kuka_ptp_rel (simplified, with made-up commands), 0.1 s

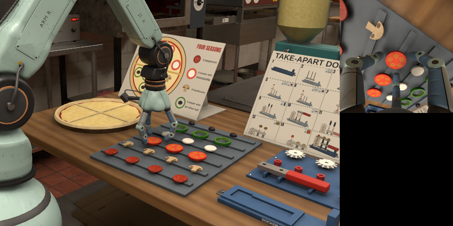R joints 5 21 116 2 35 -11, 420 -38 36, 0 0 -100, 100 7 0, 63, tips 0 -41 146, 34 19 147, -34 19 147. Torso joints 289. Base. Camera -391 -812 500, 71 62 -33, 67 -74 3

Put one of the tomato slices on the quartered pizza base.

PTP_REL {A1 -0.01, A2 0.45, A3 -0.03, A4 0.02, A5 -0.41, A6 -0.01}
GRIP(52.3)
SET_thumb({thumb_x 0.0, thumb_y 4.3, thumb_z 0.0})
SET_index({index_x -2.7, index_y -1.9, index_z 0.2})
SET_middle({middle_x 2.7, middle_y -1.9, middle_z 0.2})
